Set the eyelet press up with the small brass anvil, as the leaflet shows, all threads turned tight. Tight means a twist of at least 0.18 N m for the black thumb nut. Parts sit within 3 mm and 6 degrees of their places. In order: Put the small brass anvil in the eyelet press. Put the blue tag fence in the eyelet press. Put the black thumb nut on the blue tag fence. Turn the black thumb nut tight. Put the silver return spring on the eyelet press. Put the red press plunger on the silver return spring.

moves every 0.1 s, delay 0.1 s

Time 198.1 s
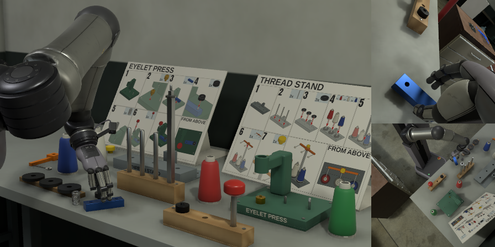C511 R455606568512599505540500408037t513514604i520564605m505564605r491534556e457511538

R500512500500500500500
hold
R500503500
R500501500
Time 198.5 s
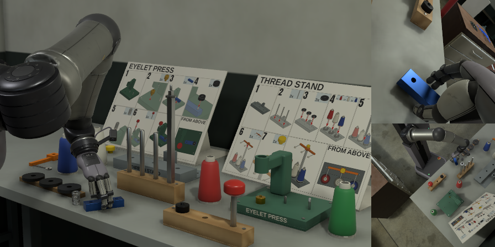C511 R455610568512599505540500408037t513514604i520564605m505564605r491534556e458515539

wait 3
R499499499
Rt500505500i500496500m500496500
Ri500495500m500495500
R499500499t500505500i500495500m500495500
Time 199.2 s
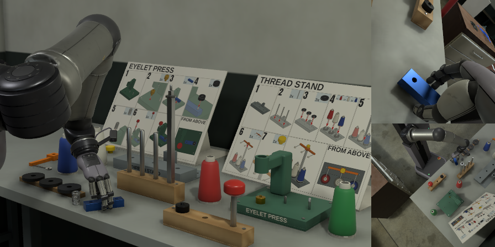C511 R455610568512599505540500408035t513515604i520564605m505563605r491534556e458515539

Rt500504500i500495500m500495500
Rt500504500i500495500m500495500
Rt500504500i500495500m500495500
Rt500504500i500495500m500495500
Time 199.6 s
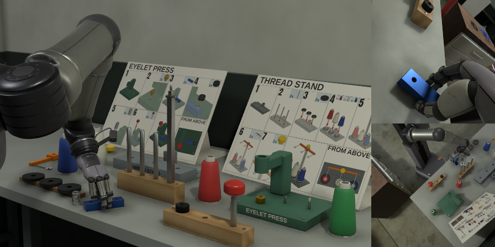C511 R455610568511599505540500408024t513520604i520558605m505558605r491534556e458515539

Rt500504499i500498499m500498499
R499499500t501515496i499493498m500494497r500500498
Rt502525491i498489496m499489495
Rt503528489i498487495m499488494r500500497
Ri498486495m499486494
Rr500500498
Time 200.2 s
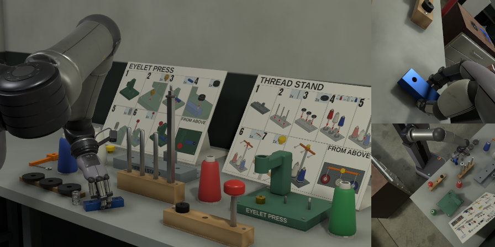C511 R455610568511599505540500408018t513524604i519555605m505555605r491534553e457515539

Rr500500498
Rr500500498
hold
Rr500501498
R500496499
R500490499
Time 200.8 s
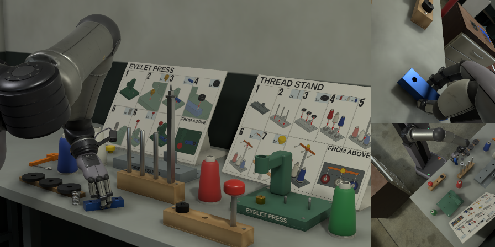C511 R455610568511599505540500408018t513524604i519555605m505554605r491534550e457515539

R504480492500499501500r500501498
R510470481500496501500
R518464468500491500500
R524462459500485500500
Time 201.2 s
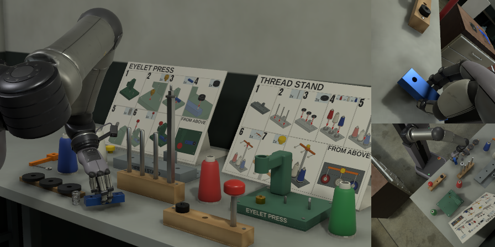C511 R456606567511599505541500409018t513524604i519555605m505554605r491536548e459510537

R529463455500479500500
R531466455499476500500
R533469457499474500500e516456456
R535471459499474500500
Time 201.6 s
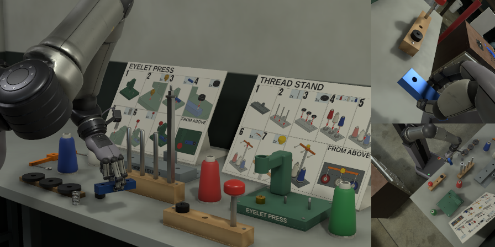C511 R464594554509599508558501419018t513524604i519555605m505554605r491536547e466495526

R538472462500474499500
R540473463500474499500
R542475466500474499500
R544476469499474500500
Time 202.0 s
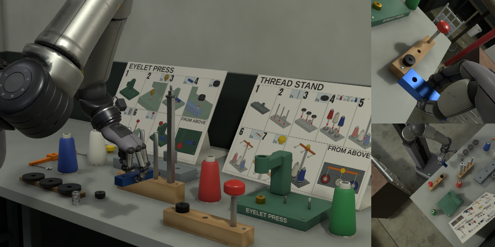C511 R477585541507599510579501439018t513524604i519554605m505554605r491536547e471483510

R546478472499474500500
R549480476499474500500
R545484481500477499500e512494441
R536488487500482499500e506497457
